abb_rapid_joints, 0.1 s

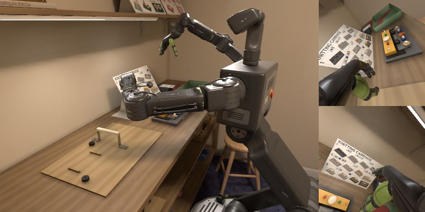R joints 114 35 -78 81 -101 93 -135, 563 -178 385, 0 0 -100, 100 0 0, 96, tips 15 -12 123, 21 106 124, 4 106 125, -13 107 122, -28 104 102. L joints 82 44 -80 88 96 -59 -20, 549 141 122, 1 0 -100, -50 87 0, 34, tips 15 -22 125, 24 -71 125, 6 -71 125, -10 -40 67, -21 -39 60. Torso joints 365. Base. Camera -205 950 574, 56 -74 -37, -80 -59 -1
T_ROB_R: MoveAbsJ [114.3,35.0,-77.7,81.2,-101.1,93.1,-135.3], vmax, fine, tool0;
T_ROB_R: g_MoveTo 96.0;
T_ROB_R: Set_thumb [15.0,-12.0,123.1];
T_ROB_R: Set_index [21.1,105.6,124.2];
T_ROB_R: Set_middle [4.0,106.3,125.3];
T_ROB_R: Set_ring [-12.5,106.7,121.6];
T_ROB_R: Set_little [-28.1,104.4,102.2];
T_ROB_L: MoveAbsJ [82.4,44.1,-79.5,88.3,95.6,-59.2,-19.6], vmax, fine, tool0;
T_ROB_L: g_MoveTo 33.9;
T_ROB_L: Set_thumb [15.2,-22.2,124.7];
T_ROB_L: Set_index [23.8,-71.2,125.4];
T_ROB_L: Set_middle [6.4,-71.1,125.1];
T_ROB_L: Set_ring [-9.7,-40.2,66.5];
T_ROB_L: Set_little [-20.9,-38.9,59.6];
Set_torso [364.9];
Set_base [0.0,0.0,0.0];

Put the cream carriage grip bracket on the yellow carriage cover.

T_ROB_R: MoveAbsJ [114.2,35.1,-77.8,81.3,-101.1,93.1,-135.2], vmax, fine, tool0;
T_ROB_R: Set_thumb [14.9,-12.0,123.1];
T_ROB_L: MoveAbsJ [81.7,48.9,-77.5,83.6,104.1,-63.9,-35.4], vmax, fine, tool0;
T_ROB_L: g_MoveTo 34.1;
T_ROB_L: Set_thumb [15.3,-22.2,124.7];
T_ROB_L: Set_index [23.5,-71.7,125.1];
T_ROB_L: Set_middle [6.4,-71.9,124.8];
T_ROB_L: Set_ring [-9.8,-40.2,66.7];
T_ROB_L: Set_little [-20.6,-38.9,59.6];
